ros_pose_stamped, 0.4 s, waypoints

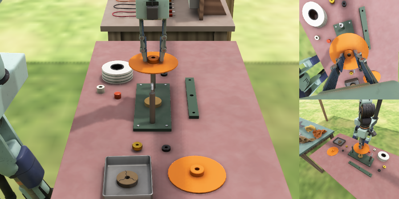R 470 251 194, 1 0 -100, 100 6 1, 37. Base. Camera 570 -1074 805, -7 86 -50, 100 8 -1
pose: {position: {x: 0.4700, y: 0.2514, z: 0.1936}, orientation: {x: 0.685, y: 0.728, z: 0.002, w: 0.005}}
gripper: {position: 0.0373}
base: {forward: 0.0000, left: 0.0000, turn_left: 0.000}

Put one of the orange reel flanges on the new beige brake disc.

pose: {position: {x: 0.4676, y: 0.2536, z: 0.1230}, orientation: {x: 0.686, y: 0.728, z: 0.002, w: 0.003}}
gripper: {position: 0.0281}
base: {forward: -0.0001, left: -0.0001, turn_left: 0.000}
